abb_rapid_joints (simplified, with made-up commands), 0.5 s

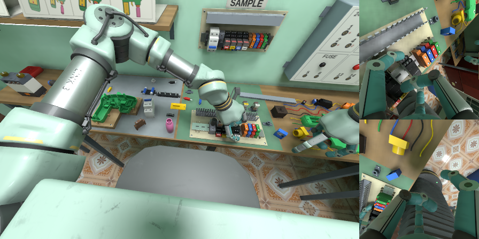R joints 107 84 -98 130 -123 118 7, 325 -402 80, 0 0 -100, -100 1 0, 78, tips 0 26 105, 50 29 147, -50 29 147. L joints 104 3 -114 105 -96 29 7, 387 -199 42, -4 -63 -77, 5 -78 63, 63, tips 0 -27 106, 42 -19 148, -41 -19 148. Torso joints 245. Base. Head 7 55. Camera 97 6 470, 57 7 -82, 12 -99 0
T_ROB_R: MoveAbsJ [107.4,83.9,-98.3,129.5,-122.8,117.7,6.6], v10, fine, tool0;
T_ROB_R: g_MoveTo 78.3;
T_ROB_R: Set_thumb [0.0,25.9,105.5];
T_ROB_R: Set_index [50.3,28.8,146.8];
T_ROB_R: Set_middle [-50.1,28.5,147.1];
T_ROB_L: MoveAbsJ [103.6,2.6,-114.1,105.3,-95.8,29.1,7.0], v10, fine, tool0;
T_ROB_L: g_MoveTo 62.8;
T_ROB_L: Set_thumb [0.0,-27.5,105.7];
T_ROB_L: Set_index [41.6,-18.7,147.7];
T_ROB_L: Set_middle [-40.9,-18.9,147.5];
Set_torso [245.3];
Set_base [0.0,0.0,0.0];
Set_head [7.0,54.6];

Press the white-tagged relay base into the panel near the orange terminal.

T_ROB_R: g_MoveTo 78.6;
T_ROB_R: Set_thumb [0.0,25.8,106.2];
T_ROB_R: Set_index [50.3,28.4,146.9];
T_ROB_R: Set_middle [-49.8,28.5,147.3];
T_ROB_L: MoveAbsJ [105.1,1.7,-115.7,107.4,-105.1,28.0,16.2], v20, fine, tool0;
T_ROB_L: g_MoveTo 48.0;
T_ROB_L: Set_thumb [0.0,-27.4,105.8];
T_ROB_L: Set_index [23.9,-15.1,145.1];
T_ROB_L: Set_middle [-22.1,-16.5,144.5];
Set_base [0.0,-0.1,0.0];
